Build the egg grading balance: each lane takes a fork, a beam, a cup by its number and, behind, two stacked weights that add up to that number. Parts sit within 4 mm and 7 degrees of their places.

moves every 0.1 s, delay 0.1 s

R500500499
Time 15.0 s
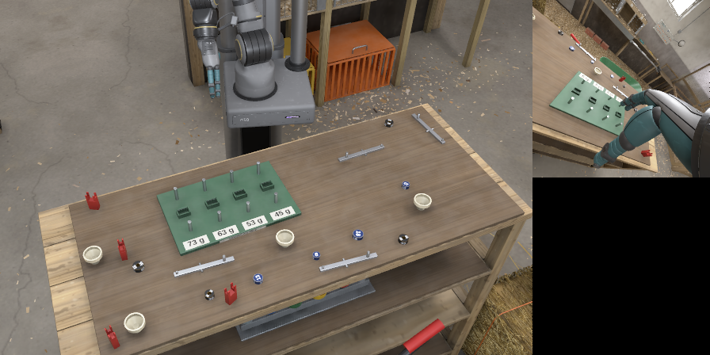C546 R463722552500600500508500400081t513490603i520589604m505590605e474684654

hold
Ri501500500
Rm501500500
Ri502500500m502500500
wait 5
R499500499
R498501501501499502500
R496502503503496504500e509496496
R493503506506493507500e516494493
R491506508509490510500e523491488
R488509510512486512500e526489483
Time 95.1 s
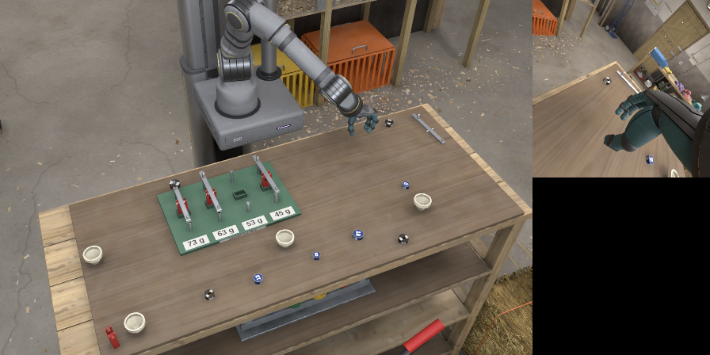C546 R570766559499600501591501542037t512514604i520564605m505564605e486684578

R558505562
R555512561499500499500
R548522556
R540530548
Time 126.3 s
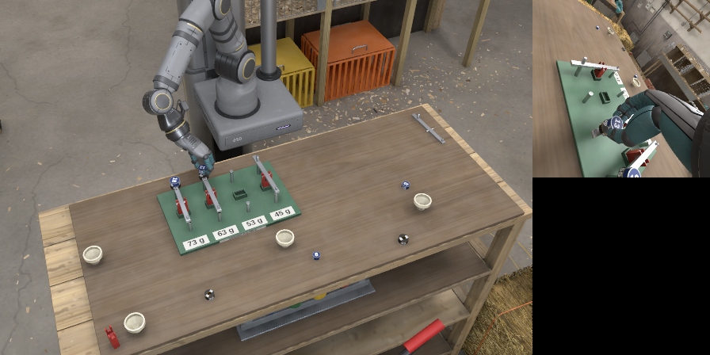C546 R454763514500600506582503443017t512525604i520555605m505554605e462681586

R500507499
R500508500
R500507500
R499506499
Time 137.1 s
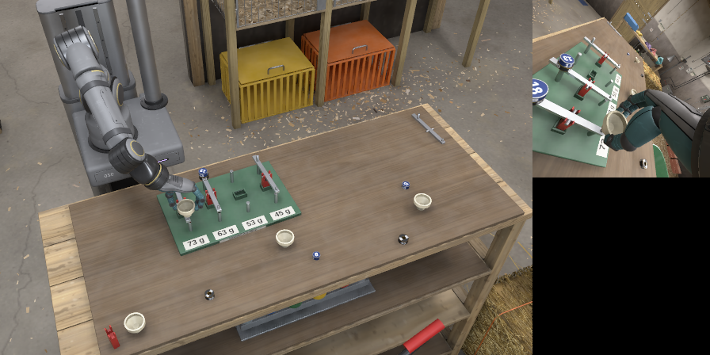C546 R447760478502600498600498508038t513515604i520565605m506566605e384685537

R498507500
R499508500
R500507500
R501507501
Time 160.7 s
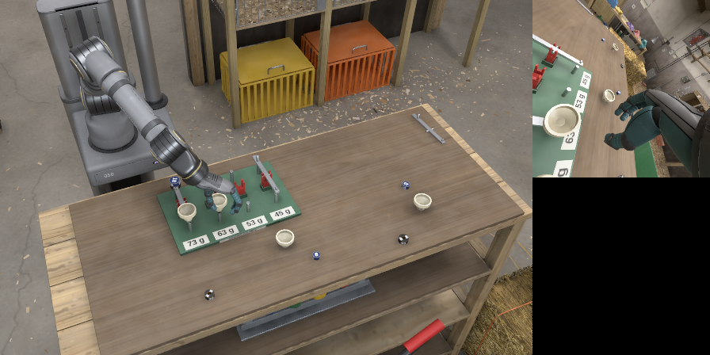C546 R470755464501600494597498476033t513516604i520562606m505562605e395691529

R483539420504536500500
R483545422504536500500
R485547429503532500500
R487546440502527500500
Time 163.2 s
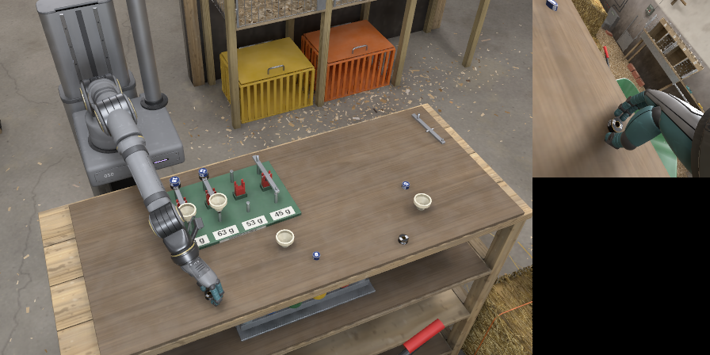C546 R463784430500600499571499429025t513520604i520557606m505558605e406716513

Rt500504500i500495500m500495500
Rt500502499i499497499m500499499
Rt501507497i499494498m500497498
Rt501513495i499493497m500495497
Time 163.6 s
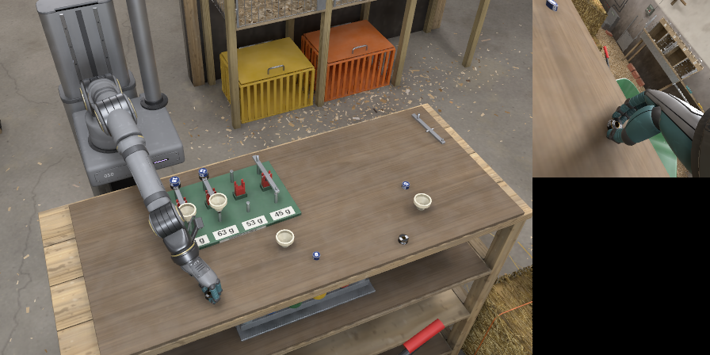C546 R463784430500600499571499429017t513523605i520552606m505553605e406716513

Rt501514496
Rt501514496i499493498m500494498
hold
hold
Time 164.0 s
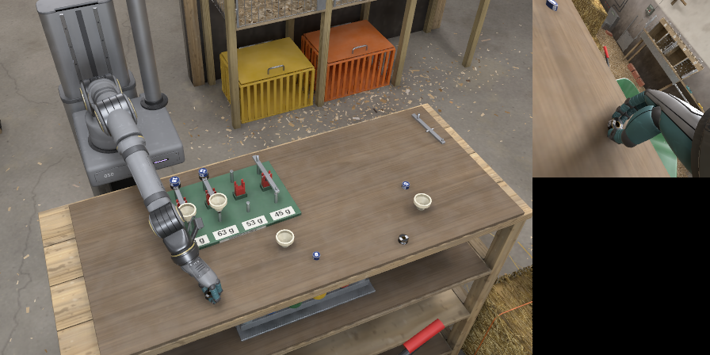C546 R463784430500600499571499429016t512524604i520552605m506553605e406716513

R500494501i498492498
R500487504500499500500
R503474513500496500500
R507463526500493500500
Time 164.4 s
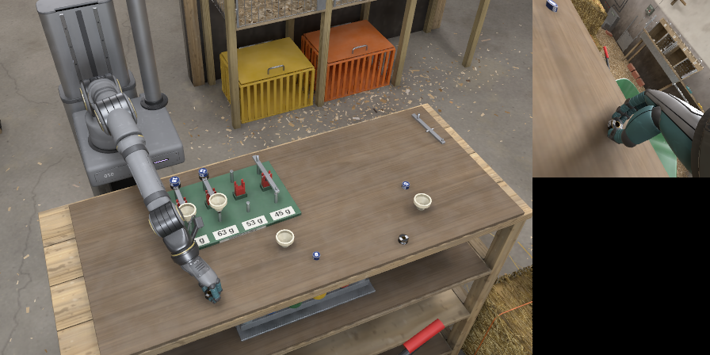C546 R463783431500600499571499429016t512524604i520552606m506553605e406714514

R511453542500489500500
R515448556500486500500
R518447565500483500500
R519451570500482500500
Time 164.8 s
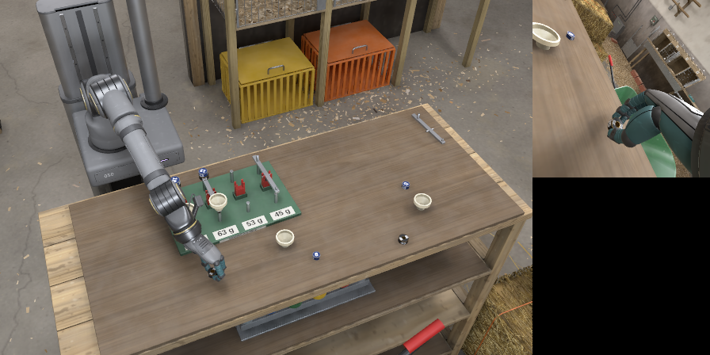C546 R467769443501600499578499437016t512524604i520552606m506553605e402700522

R520461572500482500500
R520473573500482500500
R520484573500481500500
R520492573501481500500
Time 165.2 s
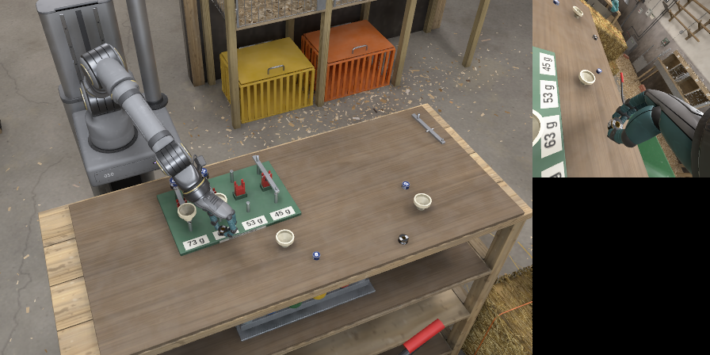C546 R473758464501600498588498453016t512524604i520552606m506553605e399689533

R520497572501481500500
R520499572500482500500
R520500572500482500500
R520500572500482500500t503513496
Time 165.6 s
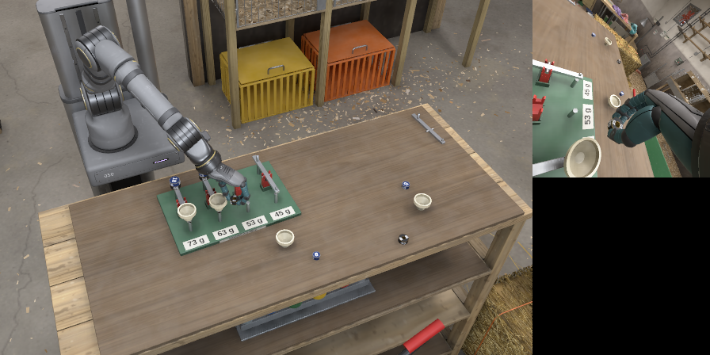C546 R479757486501600498596498471016t512524604i520552606m506553605e396684541

R520500572500482500500
R520499571500482500500
R520500571500482500500
R520501569500482500500
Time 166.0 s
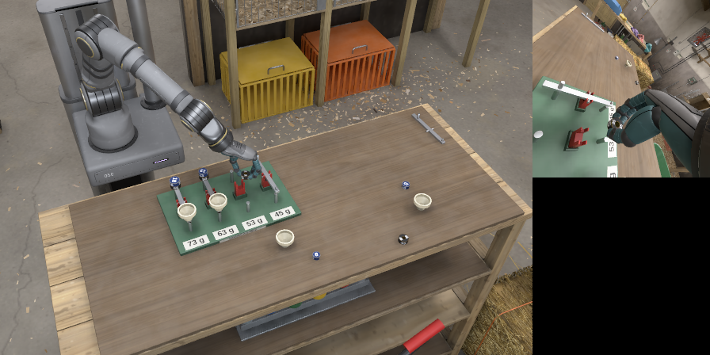C546 R485757508502600498599498489016t514524604i520552606m506553605e396682547

R517506561500484499500
R514512551500487499500
R509515535501491500500
R505514520
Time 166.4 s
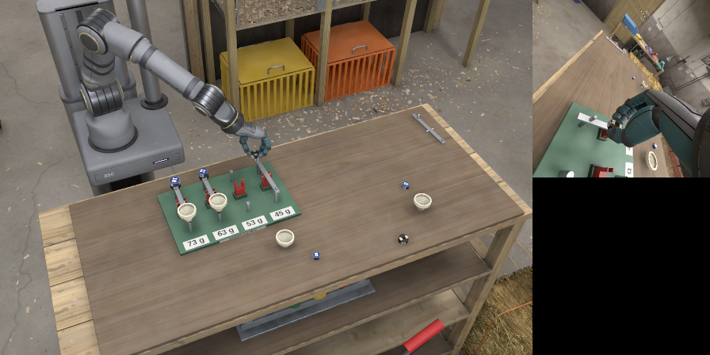C546 R491759527502600498600498507015t514524604i520552606m506553605e397681549

R502510509
Rt500513496i499492497
R500502501500499499500
hold
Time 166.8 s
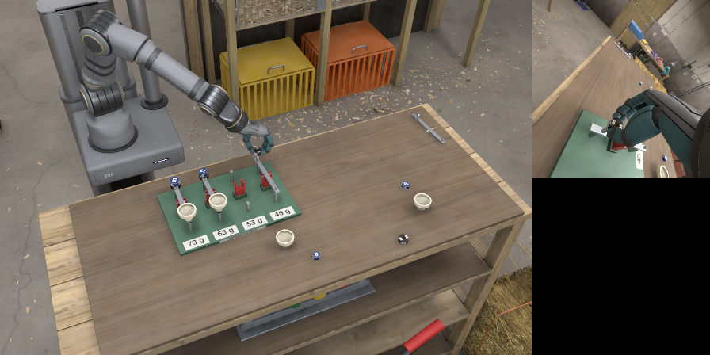C546 R492762530502600499600498509015t513524604i520552606m506553605e398682549

hold
R499499499500500500500
hold
hold
hold
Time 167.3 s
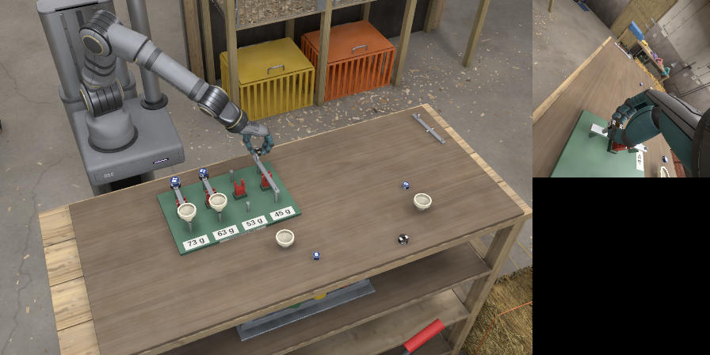C546 R492762530502600498600498509015t513524604i520551605m506553605e398682548

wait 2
R499501499499500500500
R498502499498500501500
R498504499
R498506499498500501500
R498507499
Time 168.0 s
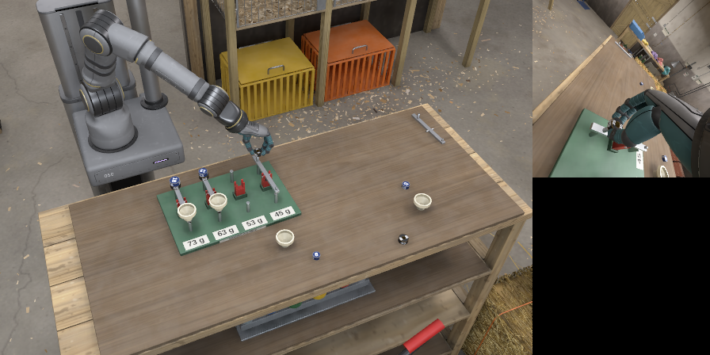C546 R491763530502600497600499509015t513524604i520551605m506553605e398682549

R499508499t503513497m499493497
R499508499
R500508500
R500508500
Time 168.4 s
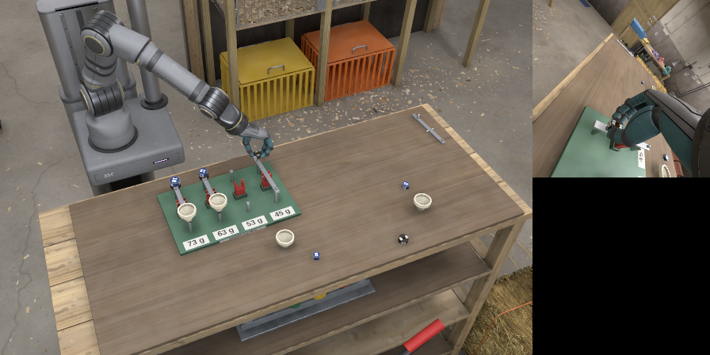C546 R491765530501600496600499509015t514524604i520551605m505552605e399682548

R500507500
R500507500t501514496m500495498
R500507500
hold
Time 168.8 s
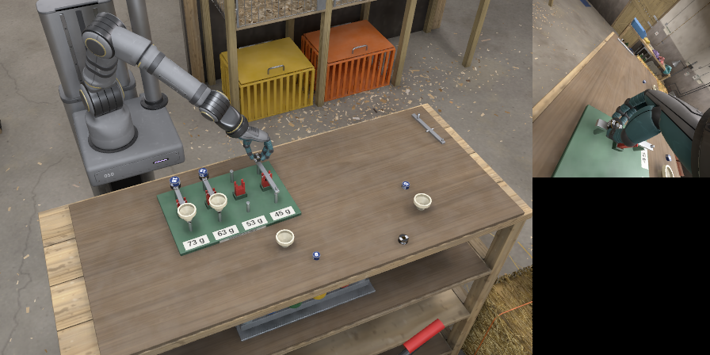C546 R492768530501600496600499509015t514524605i520551605m505552605e400683547

R500503500
hold
hold
Rt500511497i499495499m500496499
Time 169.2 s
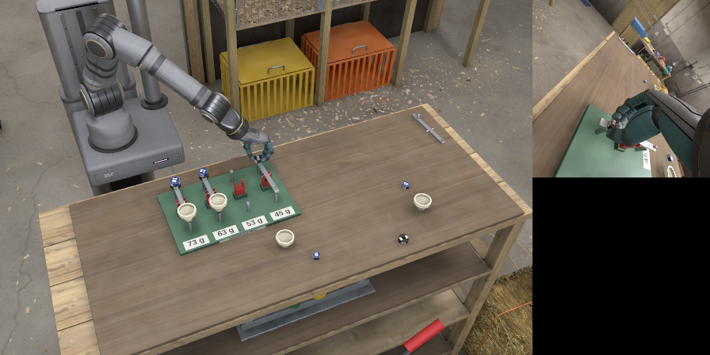C546 R492769530501600496600499509015t514524605i520551605m505552605e400683546

R499499499t500504499i500498499m500498499
Rt500499500i500501500m500501500
Rt500499500i500501500
Rt500498500i500502500m500502500
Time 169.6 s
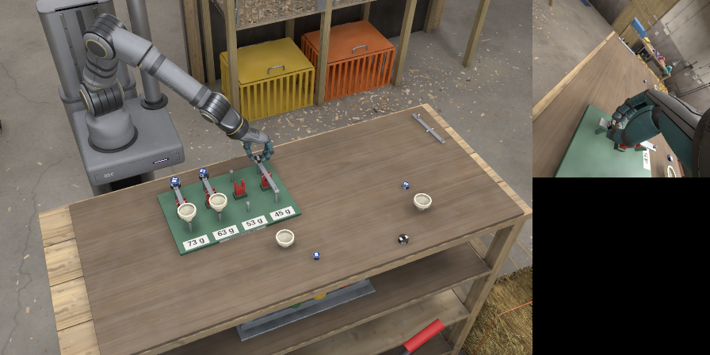C546 R492769530501600496600499509018t513522605i521553605m505553605e400683547

Rt500498500i500502500m500502500
R500494499t500495500i500506500m500505500
R500488499500499500500t500494500i500509500m500508500
R501479500501495500500
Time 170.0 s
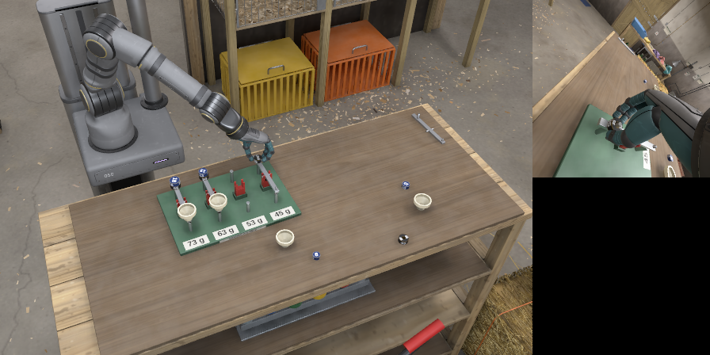C546 R492768530501600496600499509025t513519605i521556606m505557605e400683547

R502474501502489501500t500503500i499500500m500499500
R505477502503480501500m500497500
R506484502503473501500
R506492502503473501500
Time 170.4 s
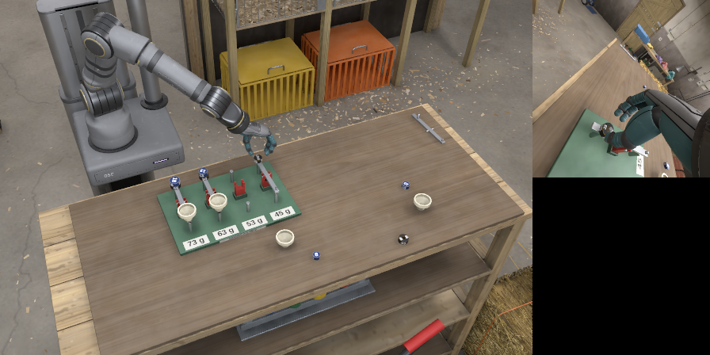C546 R493761531501600498598500521026t513520605i520559606m505558605e400684545

R505496501503478501500i500499500
R503498500502486500500
hold
hold
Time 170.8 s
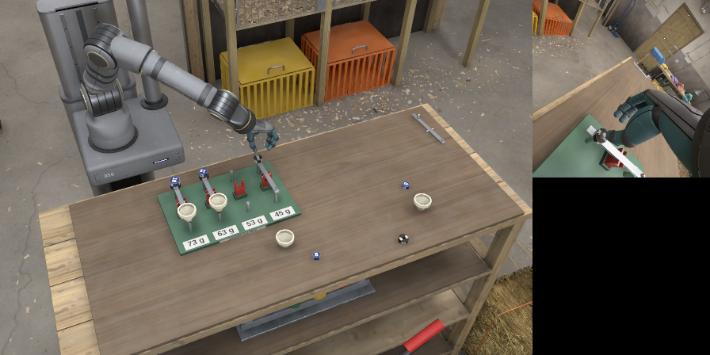C546 R494760531500600500591500543024t513521605i520558606m505558605e402687539

R499499500500499500500
hold
hold
hold
B500504500
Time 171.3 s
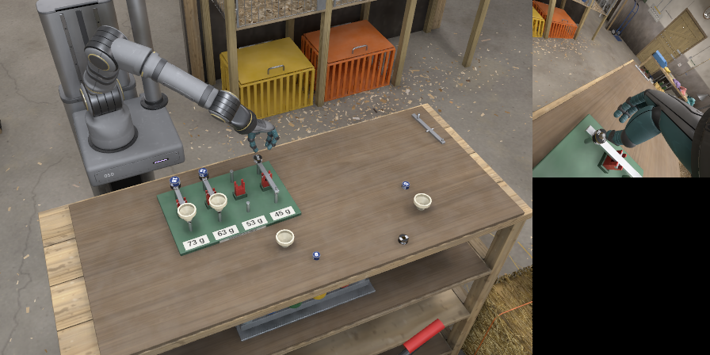C546 R494760531500600500590500544024t513521605i520558606m505558605e402687539

B500511500
B500520500
B500528500
B500536500
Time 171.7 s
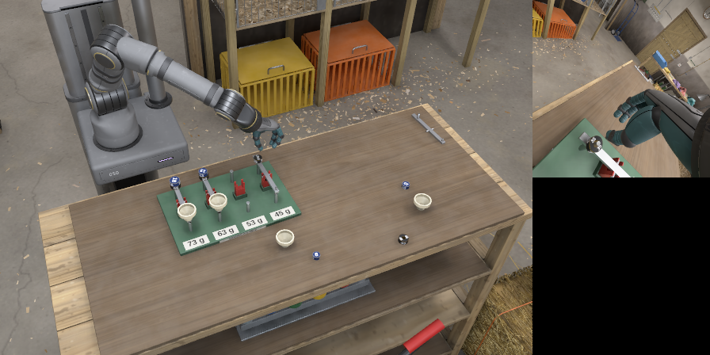C546 R502760534500600500590500544024t513521605i520558606m505558605e408687542

B499543500
B499550499
B500556499
B500562499
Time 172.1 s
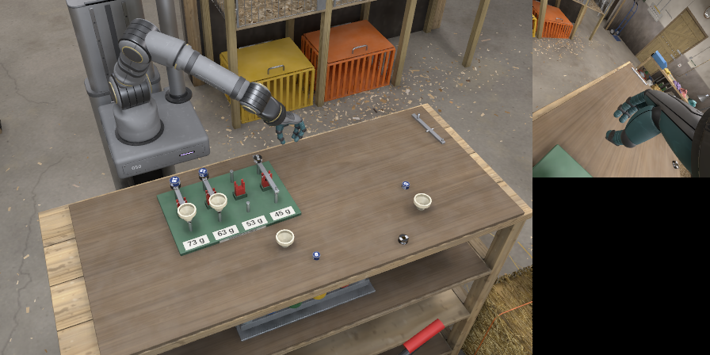C546 R522760542500600500590500544024t513521605i520558606m505558605e426687549

R501500499 B500566500
B499570500
B499573500
B499575499
